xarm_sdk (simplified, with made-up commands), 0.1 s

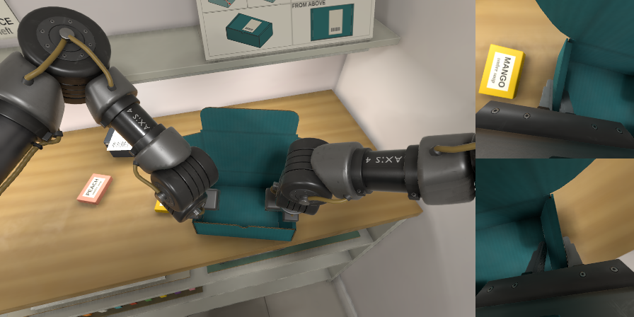R 548 -55 883, 34 8 -94, 29 -96 2, 34. L 487 155 884, 43 13 -89, 29 -96 0, 9. Base. Camera 226 -60 1471, 57 24 -79, 37 -93 -2
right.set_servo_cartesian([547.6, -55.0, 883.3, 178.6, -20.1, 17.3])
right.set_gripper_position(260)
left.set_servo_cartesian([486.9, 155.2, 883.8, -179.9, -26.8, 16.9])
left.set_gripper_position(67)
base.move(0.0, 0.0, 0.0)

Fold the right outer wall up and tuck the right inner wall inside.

right.set_servo_cartesian([549.9, -61.4, 880.0, 179.3, -20.0, 17.1])
right.set_gripper_position(1)
left.set_servo_cartesian([489.7, 154.2, 879.5, -180.1, -28.5, 17.2])
left.set_gripper_position(45)
base.move(0.1, 0.0, 0.0)
